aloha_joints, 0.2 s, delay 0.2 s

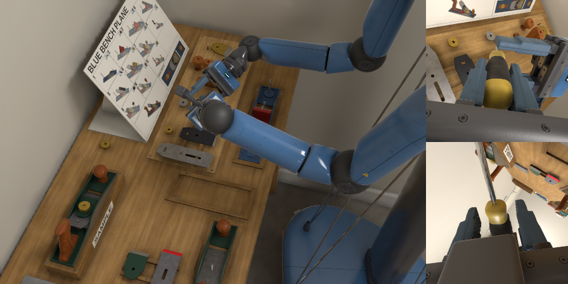R joints 12 -2 88 76 -61 50, 555 -126 170, 64 73 -25, -66 35 -66, 50. L joints -20 13 89 39 -69 158, 549 -97 192, 26 -72 -64, -69 -61 39, 30. Torso joints 845. Base. Camera 455 839 1269, 4 -60 -80, -100 -6 0
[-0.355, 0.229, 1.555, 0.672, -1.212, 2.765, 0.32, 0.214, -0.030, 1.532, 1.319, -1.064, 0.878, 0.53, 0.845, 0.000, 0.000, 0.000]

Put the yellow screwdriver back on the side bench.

[-0.355, 0.228, 1.556, 0.673, -1.211, 2.764, 0.01, 0.217, -0.030, 1.529, 1.326, -1.068, 0.879, 0.24, 0.845, 0.000, 0.000, 0.000]
